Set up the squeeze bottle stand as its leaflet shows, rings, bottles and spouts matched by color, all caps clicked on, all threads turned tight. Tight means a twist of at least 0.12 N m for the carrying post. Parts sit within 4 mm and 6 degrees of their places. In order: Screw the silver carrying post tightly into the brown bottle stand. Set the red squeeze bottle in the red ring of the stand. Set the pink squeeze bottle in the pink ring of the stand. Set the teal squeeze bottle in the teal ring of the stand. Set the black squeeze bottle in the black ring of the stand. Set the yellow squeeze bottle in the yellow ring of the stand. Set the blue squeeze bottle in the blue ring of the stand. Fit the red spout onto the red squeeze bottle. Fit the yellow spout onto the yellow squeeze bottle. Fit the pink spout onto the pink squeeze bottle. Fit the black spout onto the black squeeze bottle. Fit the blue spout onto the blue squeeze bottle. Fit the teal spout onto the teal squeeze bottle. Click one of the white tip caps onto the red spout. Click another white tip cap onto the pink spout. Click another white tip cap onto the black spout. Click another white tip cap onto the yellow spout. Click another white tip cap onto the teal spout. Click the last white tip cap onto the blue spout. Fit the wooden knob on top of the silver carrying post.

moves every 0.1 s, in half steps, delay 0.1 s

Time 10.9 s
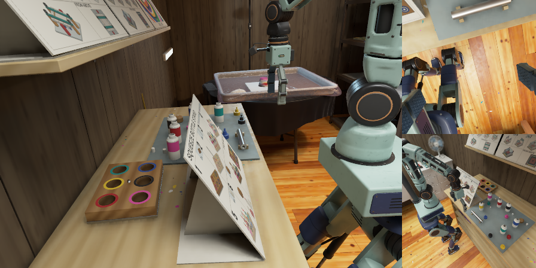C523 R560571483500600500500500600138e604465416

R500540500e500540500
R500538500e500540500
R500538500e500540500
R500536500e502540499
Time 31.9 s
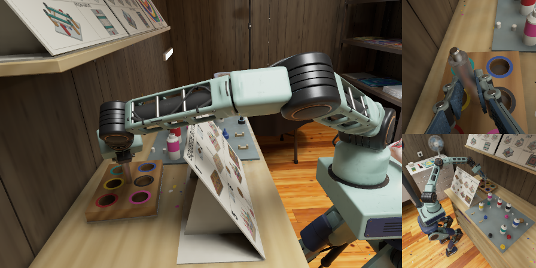C523 R435588423473564572594499535021e540529361

R502500499500504500500
R502500499500504500500
R502500499500504500500
hold
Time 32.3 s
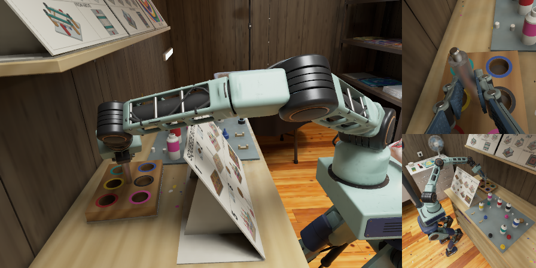C523 R435588423475564572594500534020e539530361

hold
R500500497500506500500
R500502497500512500500
R500502497500512500500
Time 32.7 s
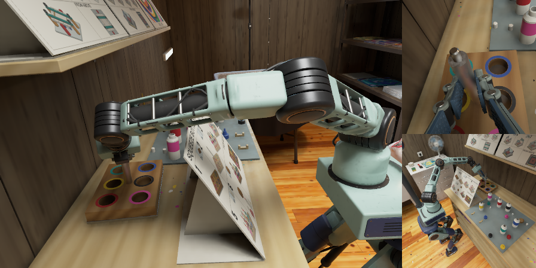C523 R435588423477564573595500530021e538531361

R500502497498512501500
R500502497498512501500
R500502497500512500500
R500502500500510500500
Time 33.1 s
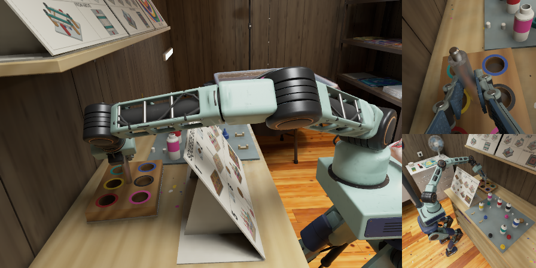C523 R435588423483564575598500522020e534535363

R500502500500510500500
R500500500500500500500
R500500500500496500500
hold
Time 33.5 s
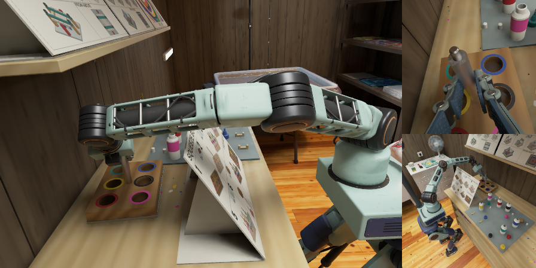C523 R435588423485564575598500520020e533536364

hold
hold
R500500500500498500516
hold
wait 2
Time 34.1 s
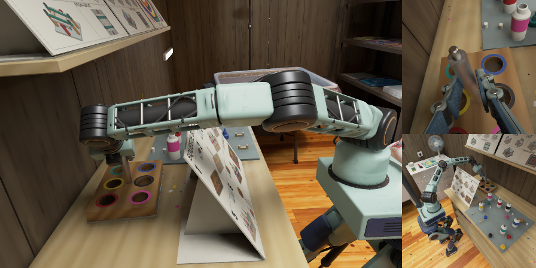C523 R435588423485564575598500520031e533536364

R499500498
R503500488
R510500477497498500500
R520498467494496499500
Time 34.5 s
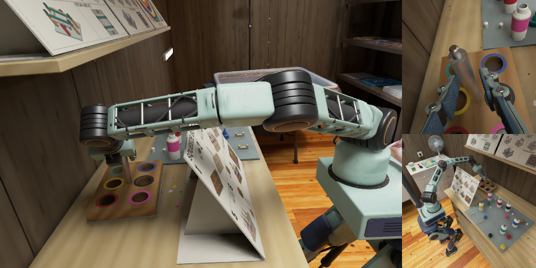C523 R435588422484564575598500521037e534536363

R531496464493494498500
R547496480490496497500
R559496506490498497500
R559496543490500497500
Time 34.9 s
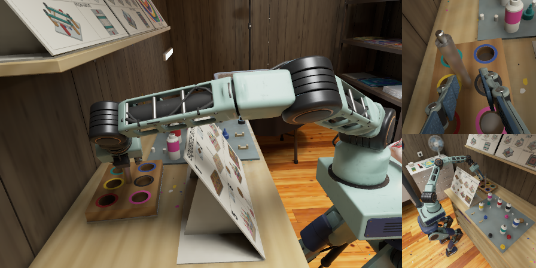C523 R442588416482568571597500524037e541529359

R552496573490500497524
R539496593492502496500
R529496598492502496500
R521498602493502498500
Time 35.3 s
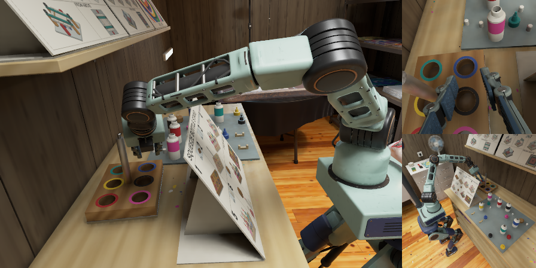C523 R453587427483572567597500525040e548517363

R518496604493502498500
R515496604493502498500
R515496604494502499500
R515498604494502499500
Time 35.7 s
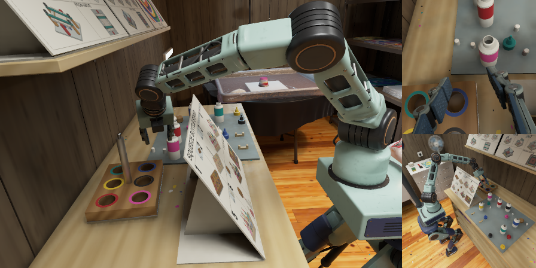C523 R457586453486577562597499523061e545511375

R514498602494502499500
R514500602494500499500
R514500602494500499500
R515502601494502499500
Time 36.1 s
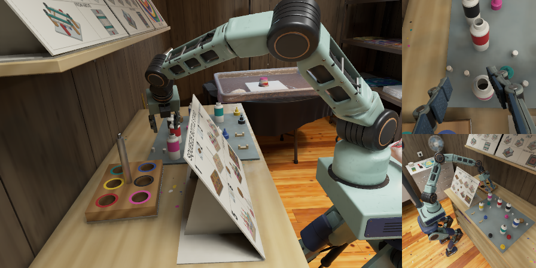C523 R460586475487580559597499522060e541508389

R513502595494502502500
R513500580496500501500
R509500563496500501500
R505502541
